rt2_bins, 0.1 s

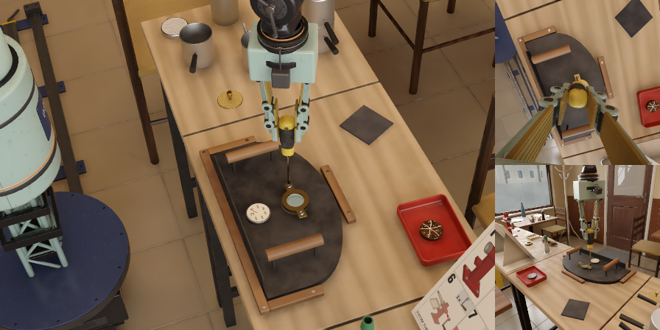R 617 -469 218, 0 0 -100, 90 -43 0, 31. Camera 283 -1513 1411, 15 63 -76, 95 -30 -6

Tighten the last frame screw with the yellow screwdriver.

0 128 128 128 128 128 158 226
